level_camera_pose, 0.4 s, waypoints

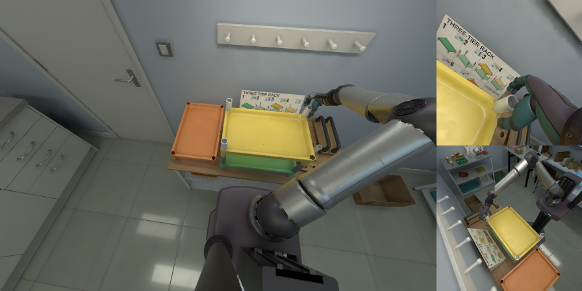R 498 616 568, 1 100 0, 10 0 99, 66, tips 15 6 125, 24 87 125, 6 87 125, -10 41 61, -22 40 57. Base. Camera 958, 0 88 48, 100 0 0
R625654392501600500510500599066t500500500i500500500m500500500r500500500l500500500 B500500500

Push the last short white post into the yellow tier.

R630642389500600500510500599067m500501500r500500504l501500502
